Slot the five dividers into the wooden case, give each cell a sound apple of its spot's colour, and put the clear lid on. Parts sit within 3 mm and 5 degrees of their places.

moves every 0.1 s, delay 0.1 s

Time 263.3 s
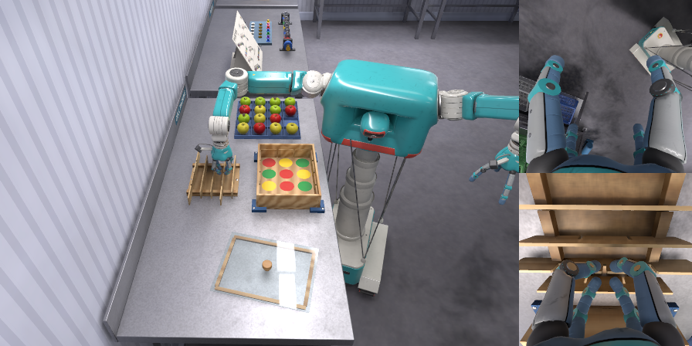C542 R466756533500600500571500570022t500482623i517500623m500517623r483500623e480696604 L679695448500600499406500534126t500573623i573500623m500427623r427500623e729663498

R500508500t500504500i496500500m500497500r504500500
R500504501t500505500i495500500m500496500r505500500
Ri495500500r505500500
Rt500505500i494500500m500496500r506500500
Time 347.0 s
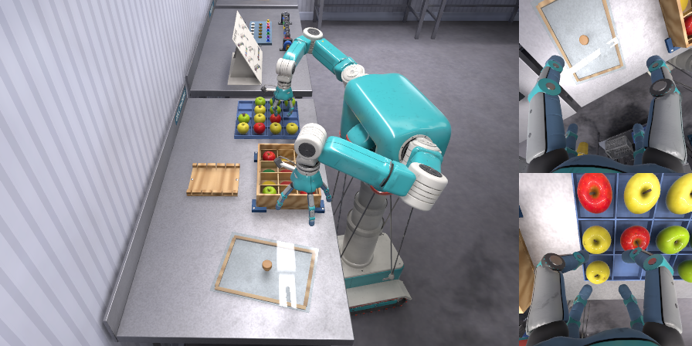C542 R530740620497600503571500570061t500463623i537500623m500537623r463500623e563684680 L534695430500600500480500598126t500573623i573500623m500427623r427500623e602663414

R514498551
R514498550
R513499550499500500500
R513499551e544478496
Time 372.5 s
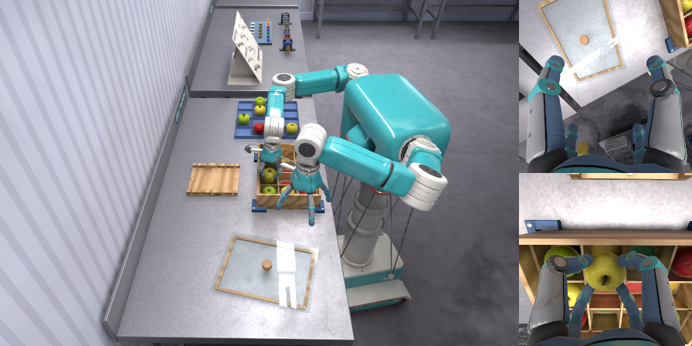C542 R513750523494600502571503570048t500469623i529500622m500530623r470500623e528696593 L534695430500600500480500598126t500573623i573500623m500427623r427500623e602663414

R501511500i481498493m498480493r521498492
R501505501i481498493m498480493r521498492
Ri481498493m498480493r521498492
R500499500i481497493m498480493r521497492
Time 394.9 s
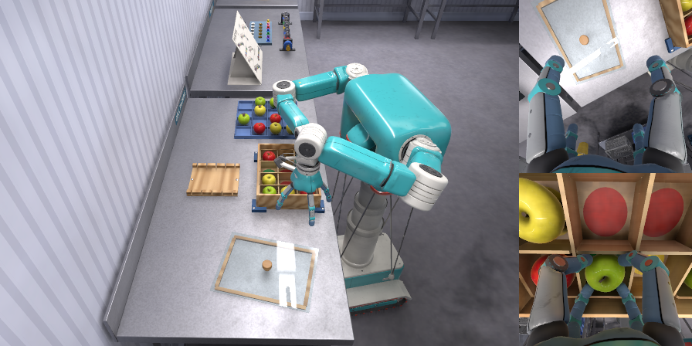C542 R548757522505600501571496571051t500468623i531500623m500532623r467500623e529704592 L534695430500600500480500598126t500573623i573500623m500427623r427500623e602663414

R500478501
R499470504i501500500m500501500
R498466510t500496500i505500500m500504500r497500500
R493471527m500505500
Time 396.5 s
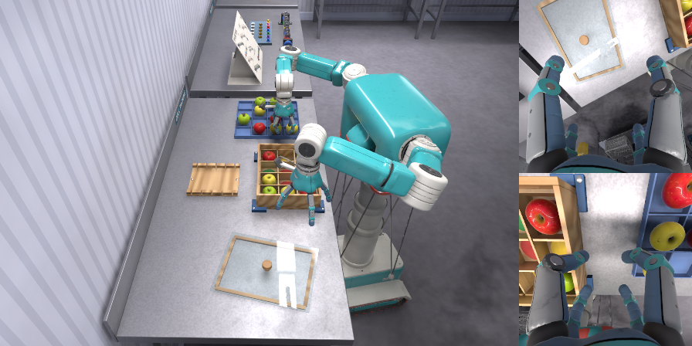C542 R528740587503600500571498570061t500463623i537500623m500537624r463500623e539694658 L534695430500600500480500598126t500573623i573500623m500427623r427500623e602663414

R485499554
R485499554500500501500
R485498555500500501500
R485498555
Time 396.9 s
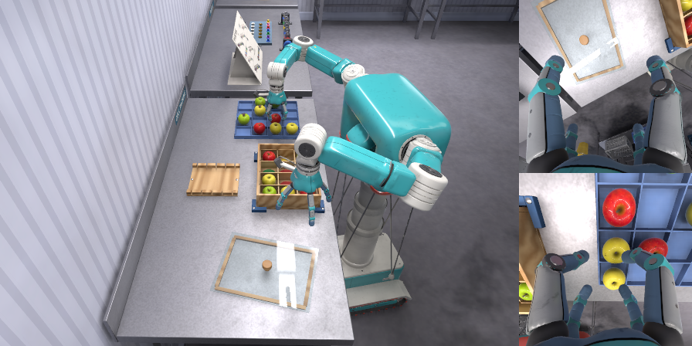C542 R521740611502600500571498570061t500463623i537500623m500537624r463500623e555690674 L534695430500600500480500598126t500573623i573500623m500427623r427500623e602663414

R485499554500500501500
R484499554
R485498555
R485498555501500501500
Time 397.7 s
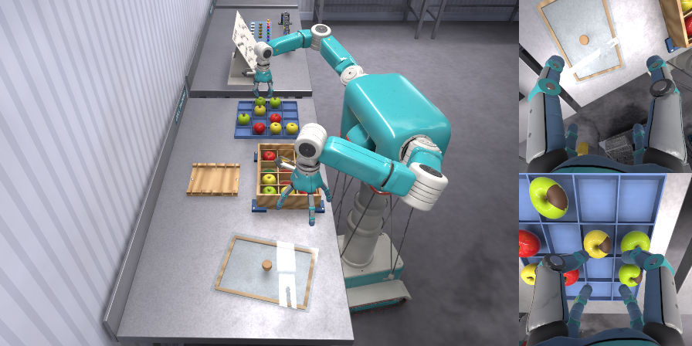C542 R507740659501600500571500570061t500463623i537500623m500537624r463500623e574682685 L534695430500600500480500598126t500573623i573500623m500427623r427500623e602663414

R495525520
R498518508
hold
hold
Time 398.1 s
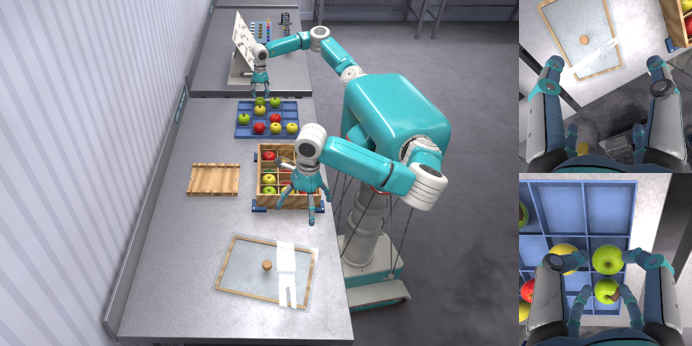C542 R504749670500600500571500570061t500463623i537500623m500537624r463500623e574685685 L534695430500600500480500598126t500573623i573500623m500427623r427500623e602663414

hold
R501508501e499498499
R501517503501500500500e497501499
R501518502e498505500
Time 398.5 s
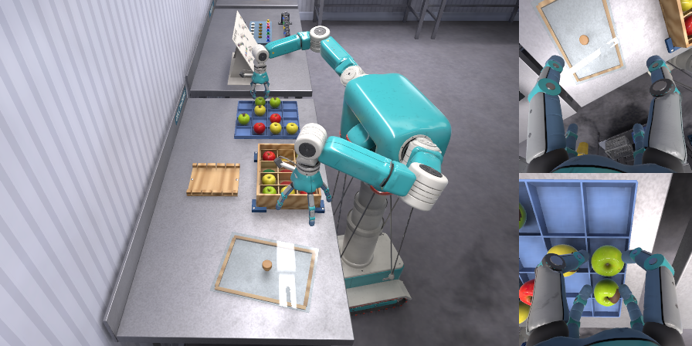C542 R504752670500600500571499570061t500463623i537500623m500537624r463500623e574685685 L534695430500600500480500598126t500573623i573500623m500427623r427500623e602663414

R501516501
R501510500
R500504500
hold
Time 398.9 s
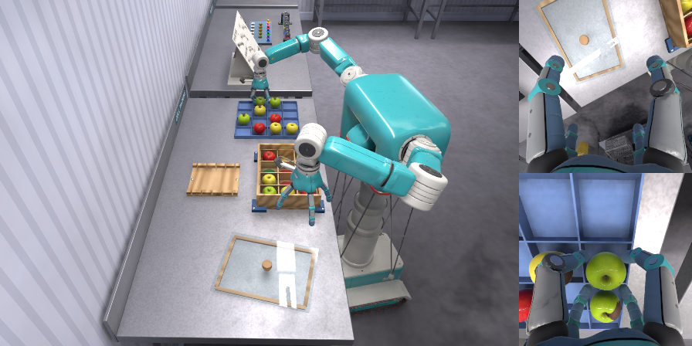C542 R504758670500600501571499570061t500463623i537500623m500537624r463500623e573687685 L534695430500600500480500598126t500573623i573500623m500427623r427500623e602663414

R501499500
Rt500505500i497500501m500495500r504500501
Rt500511500i490500501m500494500r510500501
Rt500506499r510500500
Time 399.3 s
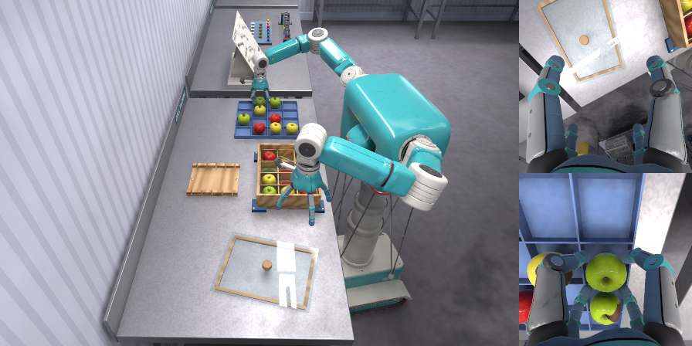C542 R504758670500600501571499570054t500467623i534500623m500534624r466500624e573687685 L534695430500600500480500598126t500573623i573500623m500427623r427500623e602663414

Rt500506500i495500500m500494500r506500500
Rt500504499i495500498m500493498r506500498
Rt500510497i486500495m500485495r514500495
Rt500516494i478500491m500477491r522500491
Rt500517494i477500491m500477491r523500491
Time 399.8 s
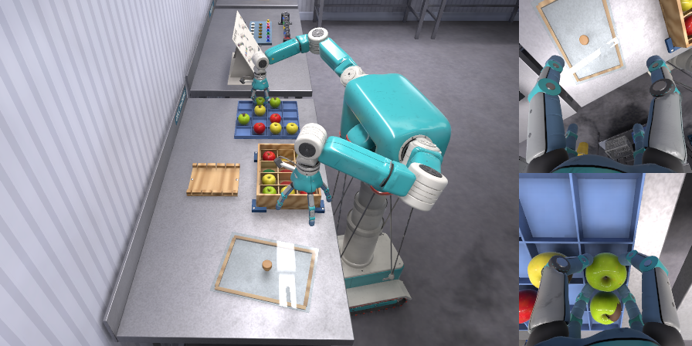C542 R504758670500600501571499570049t500470623i531500623m500532623r469500623e573687685 L534695430500600500480500598126t500573623i573500623m500427623r427500623e602663414

R501497500t500516494
R501487500t500515494
R501474500
R501460498
R501452492
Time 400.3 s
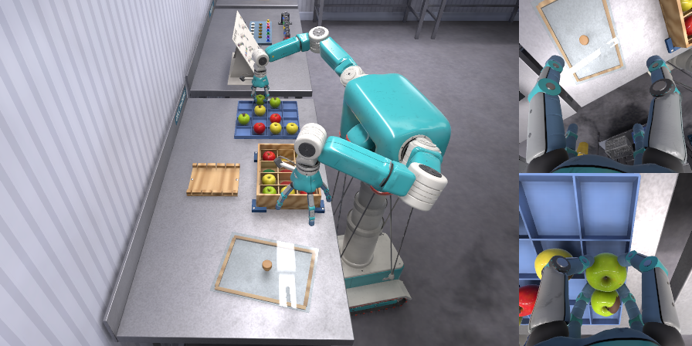C542 R504753670500600501571499570048t500471623i530500623m500532623r470500623e574685685 L534695430500600500480500598126t500573623i573500623m500427623r427500623e602663414

R502456479
R503466464
R503481453500500501500
R504492448
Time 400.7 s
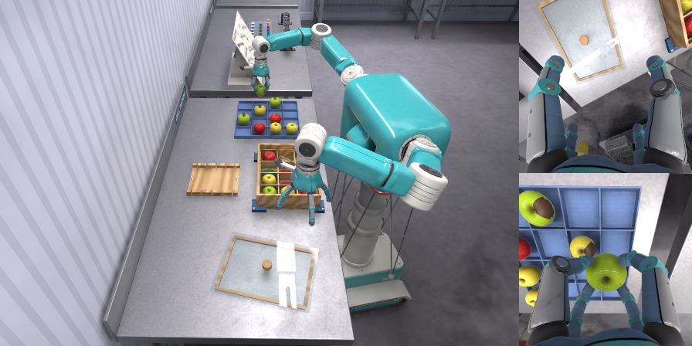C542 R505734659500600501571499570048t500471623i530500623m500532623r470500623e572682684 L534695430500600499480500598126t500573623i573500623m500427623r427500623e602663414

R504498446
R504499446
R504499447
R504498447499500501500
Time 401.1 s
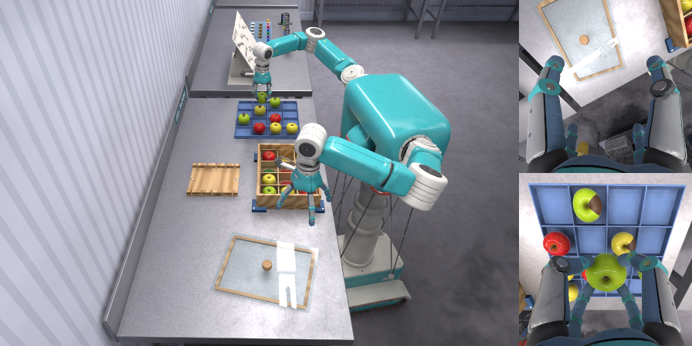C542 R507734638499600502571500570047t500471623i530500623m500532623r470500623e565685681 L534695430500600499480500598126t500573623i573500623m500427623r427500623e602663414

R504498446e470508480
R504499446e469507477
R503499447e469507474
R503499447
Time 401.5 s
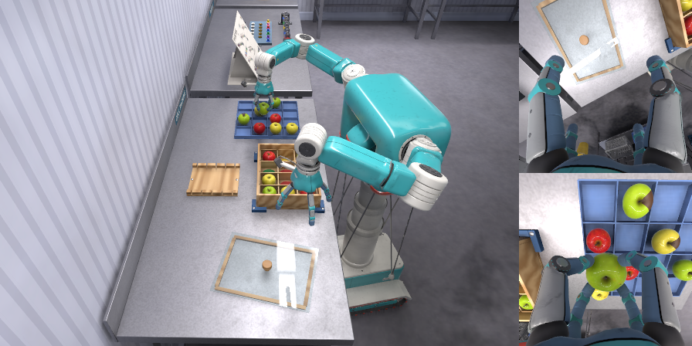C542 R508734612498600501571501570047t500471623i530500623m500532623r470500623e548690669 L534695430500600500480500598126t500573623i573500623m500427623r427500623e602663414

R504499447499500501500
R504498446
R504498447
R504498447
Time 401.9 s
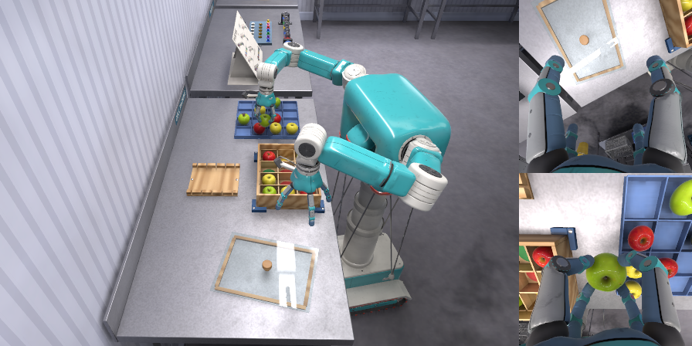C542 R509734591497600500571502570047t500471623i530500623m500532623r470500623e539692657 L534695430500600499480500598126t500573623i573500623m500427623r427500623e602663414

R504498447
R504499447500500501500
R504499446
R504499447
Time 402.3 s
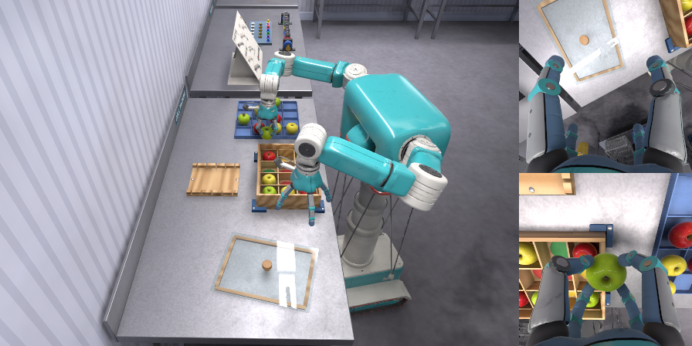C542 R511734568496600501571502570047t500471623i530500623m500532623r470500623e529693637 L534695430500600499480500598126t500573623i573500623m500427623r427500623e602663414

R504502448499500501500
R504507451i478501491m500477491r522501491
R503517465i478501491r522501491
R502524481i478501491r522501491
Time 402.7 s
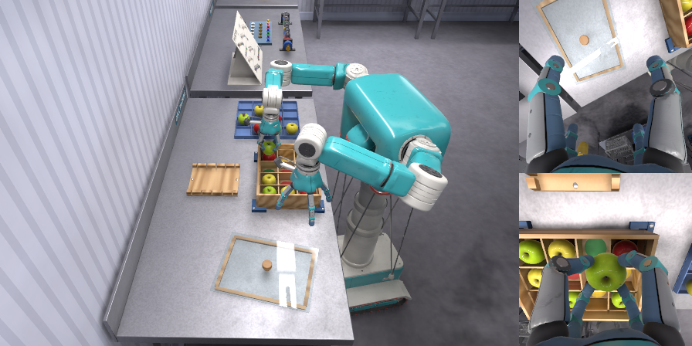C542 R512736545495600500571503570047t500471623i530500623m500532623r470500623e525693615 L534695430500600499480500598126t500573623i573500623m500427623r427500623e602663414

R501517494i478501491r522501491
Ri478501491r522501491
R501498500i478501491r522501491
Ri478502491r522502491
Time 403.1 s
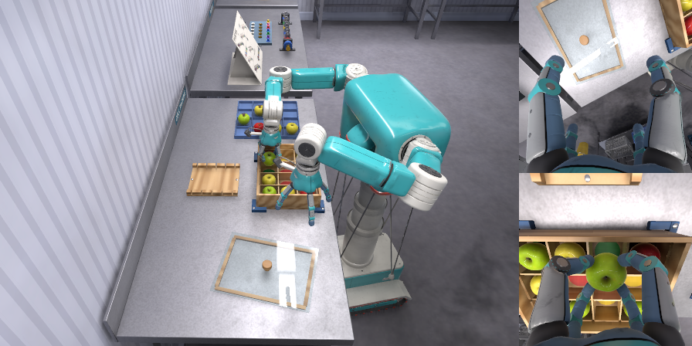C542 R512743540495600500571503570047t500471623i530500623m500532623r470500623e525697611 L534695430500600500480500598126t500573623i573500623m500427623r427500623e602663414

R501500500i478502491r522502491
R502509501501500501500i478502491r522502491
R503519502502500501500i478502491r522502491
R502523501i478502491r522502491
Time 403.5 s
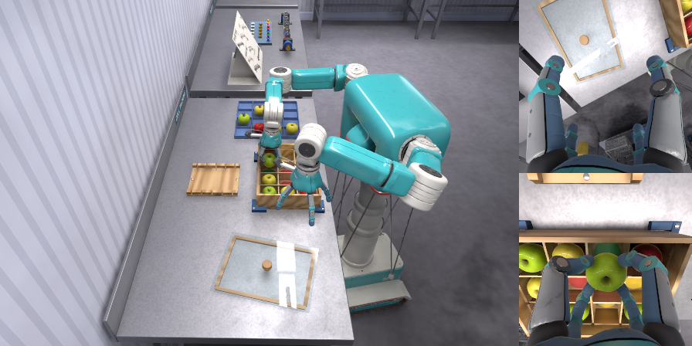C542 R513746540494600501571503570047t500471623i530500623m500532623r470500623e525698611 L534695430500600500480500598126t500573623i573500623m500427623r427500623e602663414

R501522501i478502491r522502491
R501515500500500501500i478502491r522502491
R501509500i478502491r522502491
R501503500i478502491r522502491
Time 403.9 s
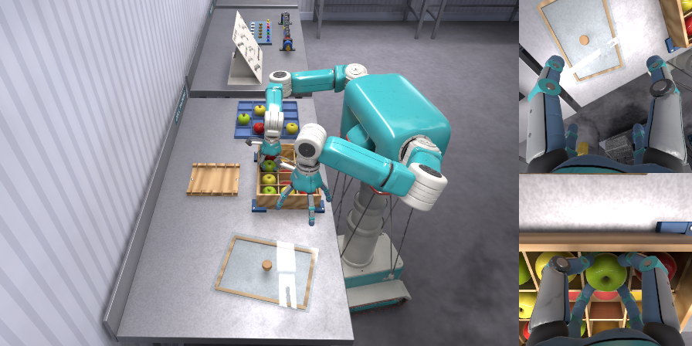C542 R513755540494600502571503570047t500471623i530500623m500532623r470500623e526703611 L534695430500600500480500598126t500573623i573500623m500427623r427500623e602663414

Ri478502491r522502491
Ri478502491r522502491
Ri478502491r522502491
Ri478502491r522502491
R501501500i478502491r522502491
R502504500t500511496i483502494m500482494r517502494
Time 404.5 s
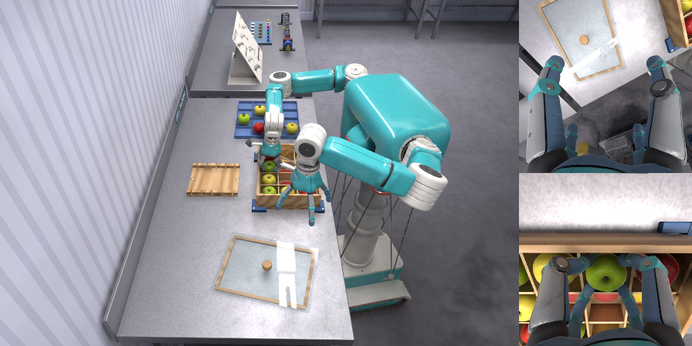C542 R513756540493600502571503570047t500471623i530500623m500532623r470500623e526703611 L534695430500600500480500598126t500573623i573500623m500427623r427500623e602663414

Rt500504499i494501499m500494499r506501499
Rt500499500i501500500m500501500r499500500
Rt500498500i502500500m500502500r498500500
hold
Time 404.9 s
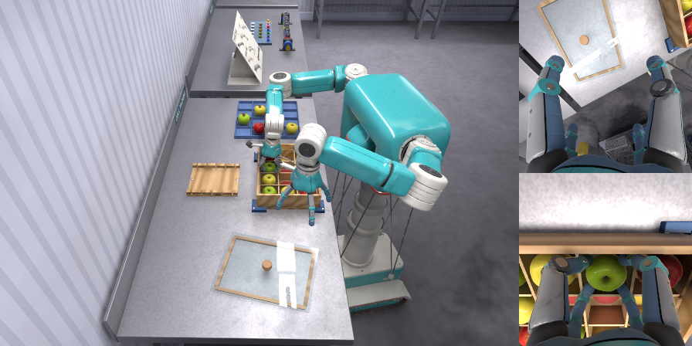C542 R513757540493600502571504570050t500469623i532500623m500533623r468500623e526704611 L534695430500600500480500598126t500573623i573500623m500427623r427500623e602663414

hold
Rt500499500i501500500m500502500r498500500
R501498500i502500500m500503500r497500500
R501495500
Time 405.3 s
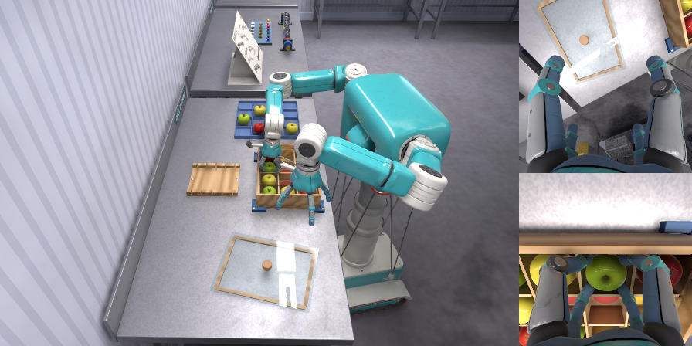C542 R513757540493600502571503570053t500468623i533500623m500534623r467500623e526704611 L534695430500600500480500598126t500573623i573500623m500427623r427500623e602663414

R502486500m500504500r497500500
R502477501t500499500m500501500r499500500
R503469504m500499500
R505466510t500496500i503500500m500501500r498500500
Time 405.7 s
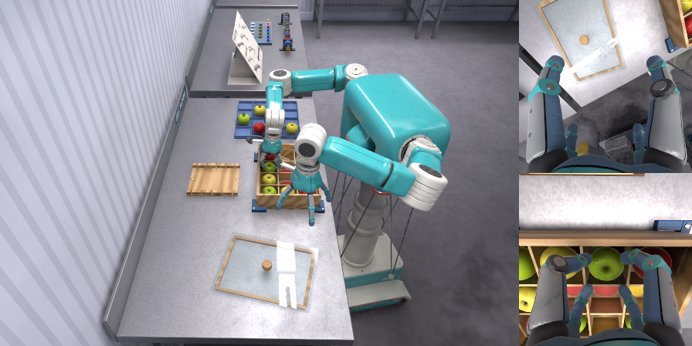C542 R514748541493600502571503570056t500467623i535500623m500536623r465500623e525699612 L534695430500600500480500598126t500573623i573500623m500427623r427500623e602663414

R511471525500500499500t500496500
R517481541
R520490551500500499500
R522496553500500498500r499500500
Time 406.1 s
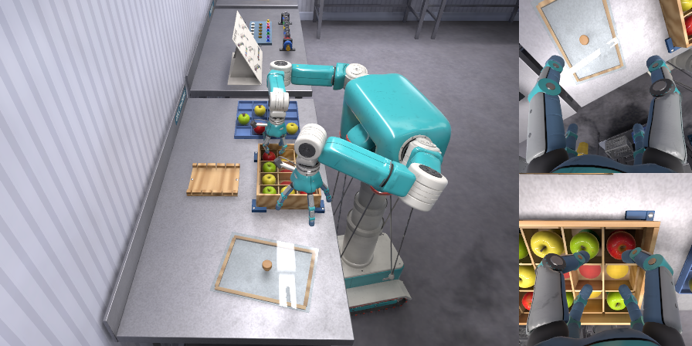C542 R520740557494600501571503570060t500463623i537500623m500537623r464500623e527695627 L534695430500600500480500598126t500573623i573500623m500427623r427500623e602663414

R522499553500500498500
R521499552
R521499552500500498500
R522499553
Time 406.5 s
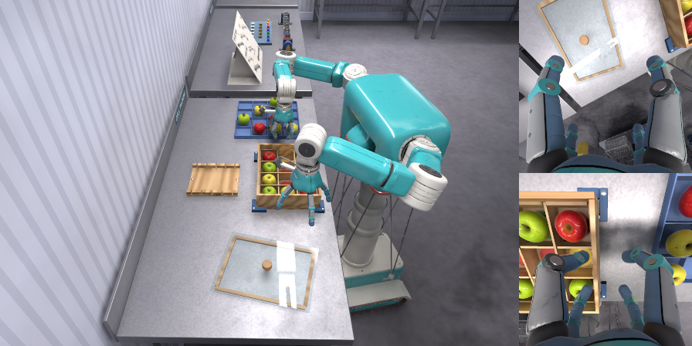C542 R529740580497600501571502570061t500463623i537500623m500537623r463500623e535695651 L534695430500600500480500598126t500573623i573500623m500427623r427500623e602663414

R522499553500500499500
R521500552500500499500
R521503552500500498500
R519508548
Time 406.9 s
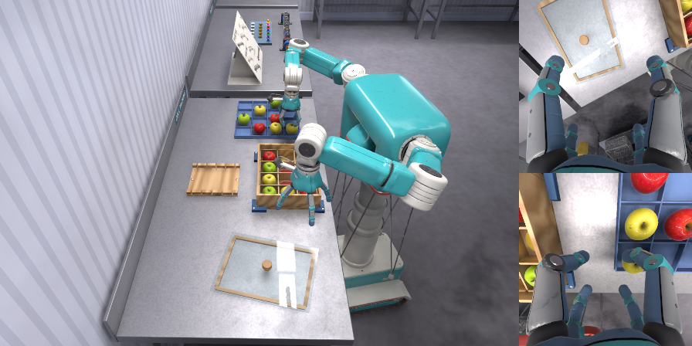C542 R538741603499600500571501570061t500463623i537500623m500537623r463500623e553690673 L534695430500600500480500598126t500573623i573500623m500427623r427500623e602663414

R514518534500500499500
R507525519
R502518507
R501506502
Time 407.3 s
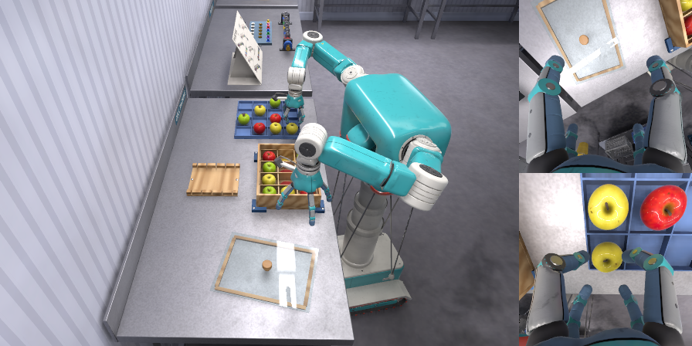C542 R542749613500600500571500570061t500463623i537500623m500537623r463500623e564688681 L534695430500600500480500598126t500573623i573500623m500427623r427500623e602663414

hold
hold
R498507501
R496515501501500500500
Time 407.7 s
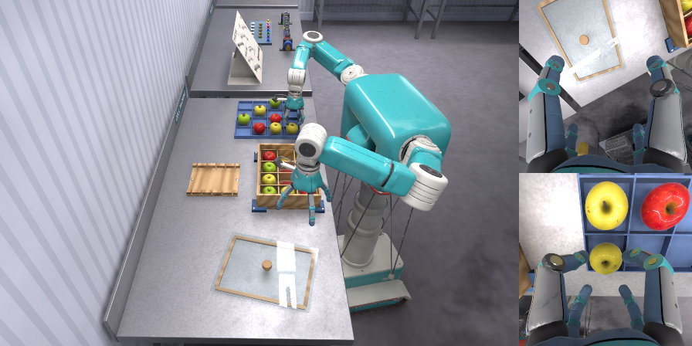C542 R541751613500600500571500570061t500463623i537500623m500537623r463500623e564689681 L534695430500600500480500598126t500573623i573500623m500427623r427500623e602663414

R498518501
R500515500
R500510500
R500504500
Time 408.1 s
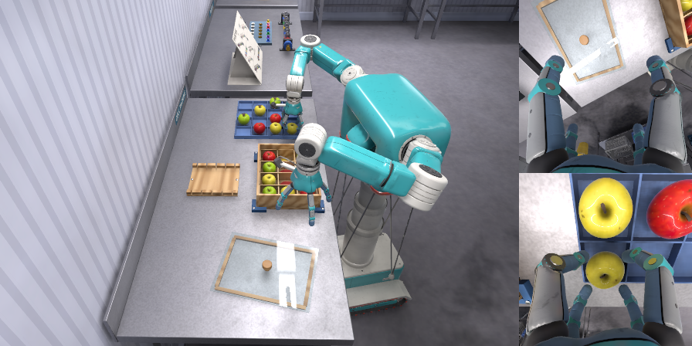C542 R541757613500600501571499570061t500463623i537500623m500537623r463500623e563693681 L534695430500600500480500598126t500573623i573500623m500427623r427500623e602663414

R501501500
hold
hold
Rt500504500i496500500m500496500r504500500
Rt500508500i492500500m500492500r508500500
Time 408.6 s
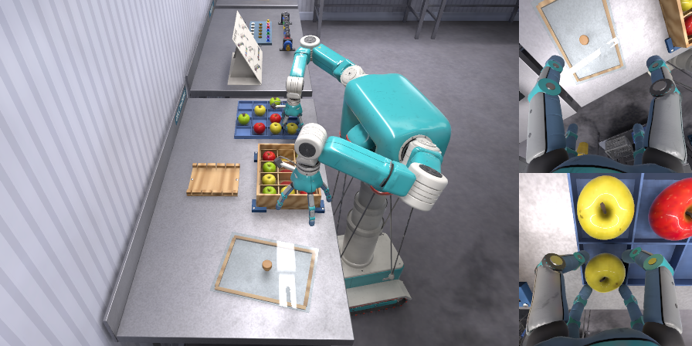C542 R541758613500600501571499570061t500463623i537500623m500537623r463500623e563694681 L534695430500600500480500598126t500573623i573500623m500427623r427500623e602663414

Rt500505499i493500499m500493499r507500499
Rt500510497i485500496m500485496r515500496
Rt500514495i479500492m500479492r521500492
Ri479500492m500479492r522500492
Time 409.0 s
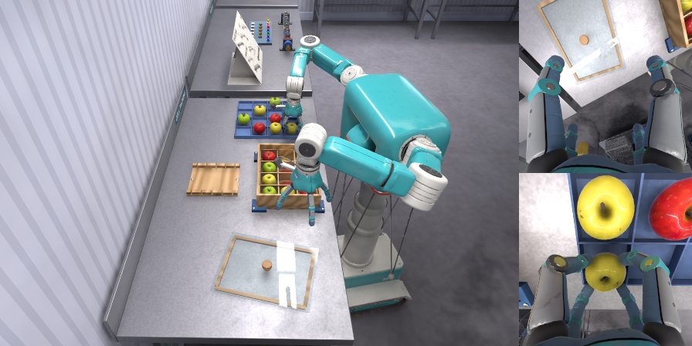C542 R541758613500600501571499570048t500469622i531500623m500531622r468500623e563694681 L534695430500600500480500598126t500573623i573500623m500427623r427500623e602663414

R500497500
R501486500r520500493
R501473500m500481494e503484500
R501460497e502478499
R502452492
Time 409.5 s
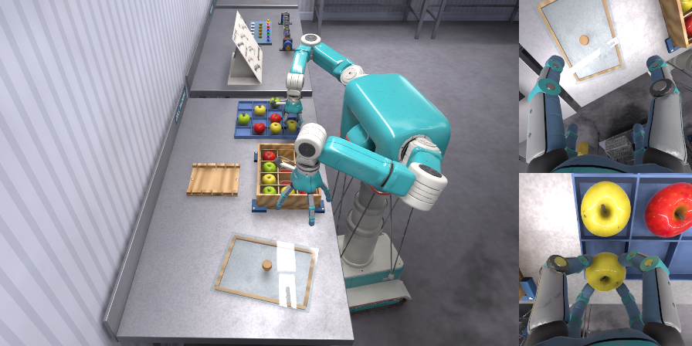C542 R541753613500600501571499570048t500470622i531500623m500530622r469500622e563690681 L534695430500600500480500598126t500573623i573500623m500427623r427500623e602663414

R503456478500500499500
R504467463
R505482452500500498500
R506493447
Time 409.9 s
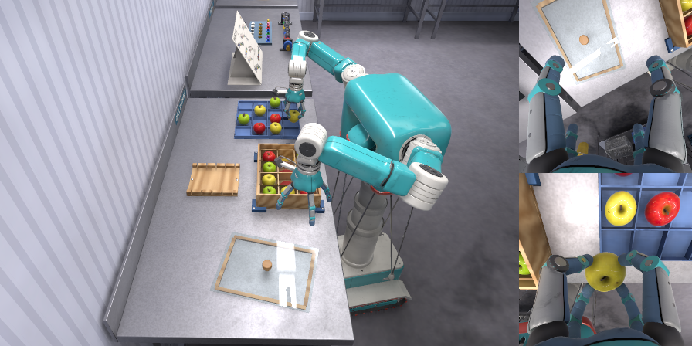C542 R542735604500600501571499570047t500470622i531500623m500530623r469500622e555686674 L534695430500600499480500598126t500573623i573500623m500427623r427500623e602663414

R506498446500500499500
R506499446499500499500
R506499446499500499500
R506499445499500499500
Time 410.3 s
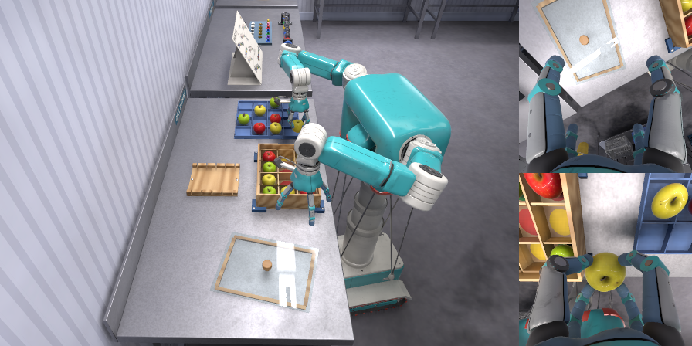C542 R544734577502600501571498570047t500470622i531500623m500530623r469500622e532691644 L534695430500600499480500598126t500573623i573500623m500427623r427500623e602663414

R506499445499500499500
R506499446499500499500
R505502447499500499500
R505507450500500498500
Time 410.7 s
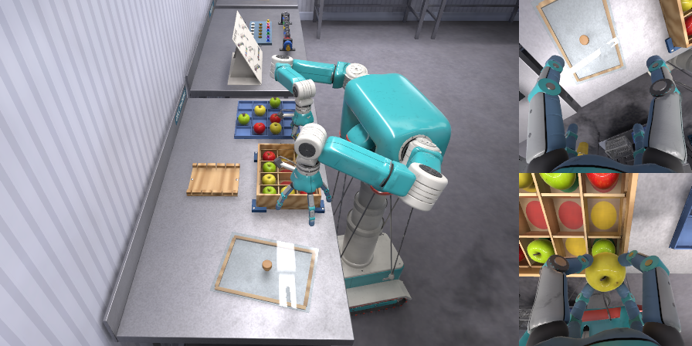C542 R546734556504600500571497570047t500470622i531500623m500530623r469500622e526692625 L534695430500600499480500598126t500573623i573500623m500427623r427500623e602663414

R504517465
R503523481499500500500
R502516493
R501505499
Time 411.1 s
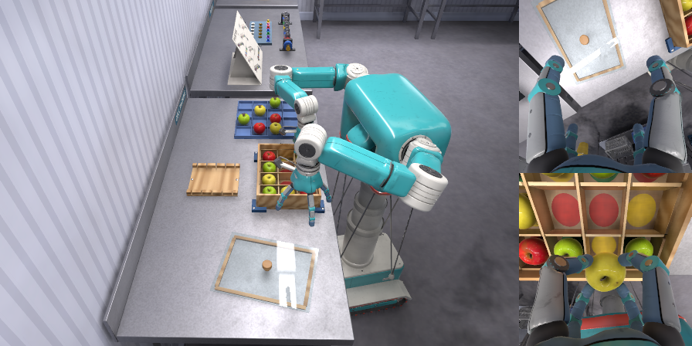C542 R548742540505600500571496570047t500470622i531500623m500530623r469500622e526696609 L534695430500600499480500598126t500573623i573500623m500427623r427500623e602663414

hold
hold
Ri480499493m500481493r520499493
Ri480499493r520499493
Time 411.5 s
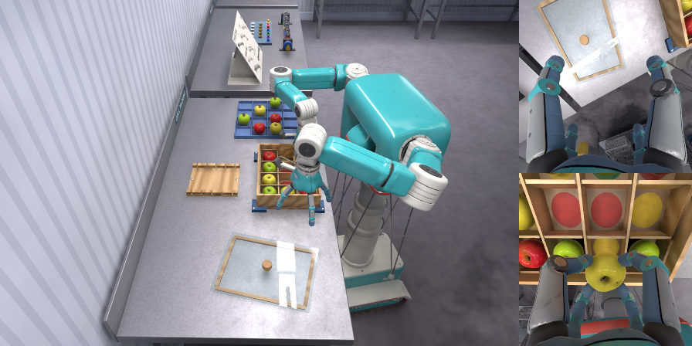C542 R548743540505600500571496570047t500470622i531500623m500530623r469500622e526697609 L534695430500600500480500598126t500573623i573500623m500427623r427500623e602663414

R501504500i480499493r520499493
R500516501501500501500i480499493r520499493
R500523501i480498493r520498493
R501524500i480498493r520498493
